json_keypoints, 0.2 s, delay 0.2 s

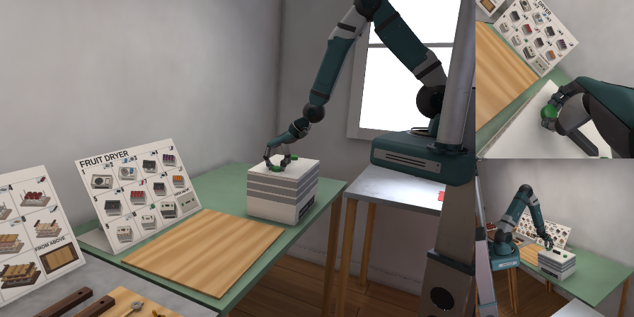R 463 244 197, 1 1 -100, 87 49 1, 25, tips 16 25 124, 24 66 125, 5 64 124. Base. Camera -431 1070 548, 78 -57 -26, -58 -81 2
{"arm": {"points": [461.7, 243.2, 316.5, 443.5, 233.2, 196.2, 482.5, 255.1, 196.9], "thumb": [15.9, 25.1, 124.1], "index": [24.2, 65.5, 124.8], "middle": [5.2, 64.2, 123.7]}, "base": [0.0, 0.0, 0.000]}

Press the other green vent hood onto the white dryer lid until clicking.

{"arm": {"points": [463.1, 243.4, 318.3, 450.5, 236.2, 198.2, 477.0, 251.0, 198.4], "thumb": [19.7, 59.8, 110.2], "index": [21.8, 48.6, 119.2], "middle": [5.3, 49.6, 117.6]}}
